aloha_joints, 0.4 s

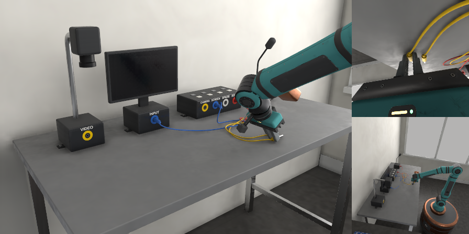R joints 2 -7 128 -41 65 108, 526 -147 816, 0 -59 -81, 100 0 0, 12. Camera -95 719 1235, 77 -56 -32, -59 -81 -1
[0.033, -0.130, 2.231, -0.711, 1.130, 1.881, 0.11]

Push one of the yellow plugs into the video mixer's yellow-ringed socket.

[0.030, -0.165, 2.197, -0.703, 1.136, 1.767, 0.00]
